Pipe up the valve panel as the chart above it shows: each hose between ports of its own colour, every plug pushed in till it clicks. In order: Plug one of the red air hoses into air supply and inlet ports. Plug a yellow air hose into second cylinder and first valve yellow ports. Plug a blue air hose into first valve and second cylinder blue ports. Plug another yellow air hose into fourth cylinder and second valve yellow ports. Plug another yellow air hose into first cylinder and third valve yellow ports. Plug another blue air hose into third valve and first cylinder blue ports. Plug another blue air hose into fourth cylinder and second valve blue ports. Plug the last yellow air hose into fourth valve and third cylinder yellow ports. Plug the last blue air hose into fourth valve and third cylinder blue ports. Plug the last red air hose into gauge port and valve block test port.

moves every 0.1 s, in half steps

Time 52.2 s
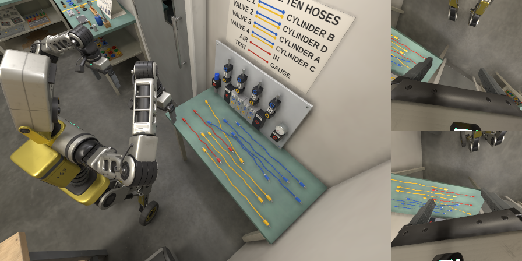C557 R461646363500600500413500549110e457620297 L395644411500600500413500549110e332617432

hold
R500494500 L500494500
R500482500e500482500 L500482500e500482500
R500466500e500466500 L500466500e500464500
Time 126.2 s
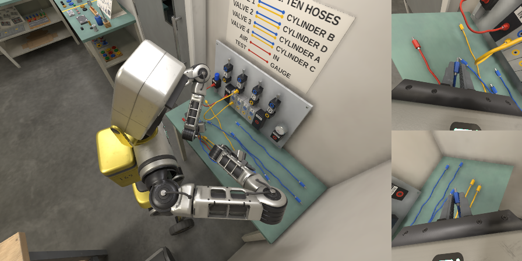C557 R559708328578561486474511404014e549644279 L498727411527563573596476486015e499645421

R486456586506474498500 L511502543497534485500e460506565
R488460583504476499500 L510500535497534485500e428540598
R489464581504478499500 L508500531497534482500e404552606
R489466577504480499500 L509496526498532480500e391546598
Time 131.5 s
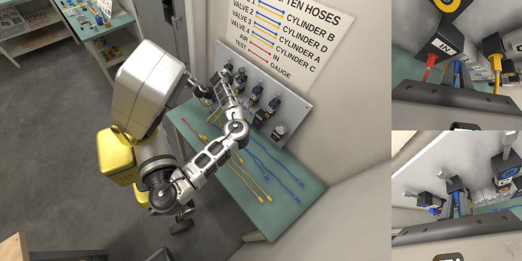C557 R549672437553559560555530422014e530634333 L546711441584551517548444433015e444648460

hold
R503500500500500500510 L502500503502500499510
hold
hold
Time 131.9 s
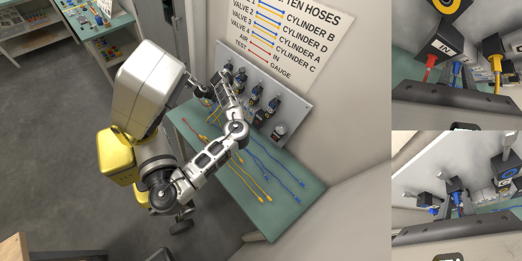C557 R550672437553559560555530422024e530634332 L546711442585550518547444432025e444648460

hold
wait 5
L502502499
hold
hold
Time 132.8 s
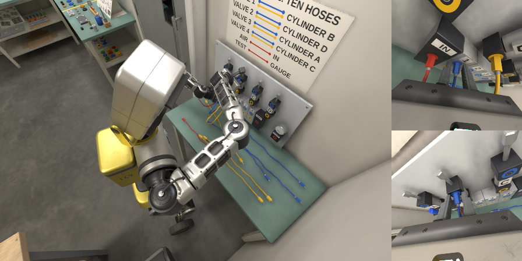C557 R549672437553559560555530422024e530634333 L546711442585550518547444432025e444648460

hold
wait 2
R489490474500504500500e512480482 L462492498
R477482447499508498506 L423484499
R481484432498510497500 L408482509
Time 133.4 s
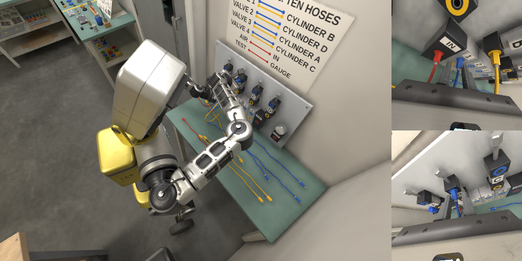C557 R547670431555559559553529421031e532630329 L538710441585550518548444432025e436647461

R493494431496514498500 L409490521
R509504427493518497500 L413498523500500500500
R519508423493522497500 L416500516500498500500
R526514420493524497500 L422500501503494500500
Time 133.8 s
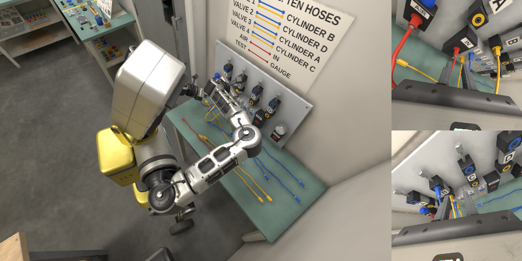C557 R548670416563559549543526414030e537627321 L518708445585550519548444433025e414645458

R531518419493526497500 L433504492504488502506
R532522418493526497500 L446506487508482504500
R532524418493526497500e514494468 L457508484509476506500
R530528417493526497500 L465510486510470507500
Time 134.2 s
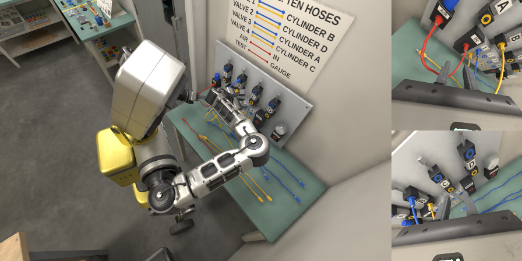C557 R554674398573560534527521406030e541626314 L506709443580551532558449437031e408645457

R526530420494526499500 L469510490511468509500
R525534421496526501500 L473510490511468512500
R523534422494528499500 L475512486509466513500
R523534422494528499500 L478514479506468515500
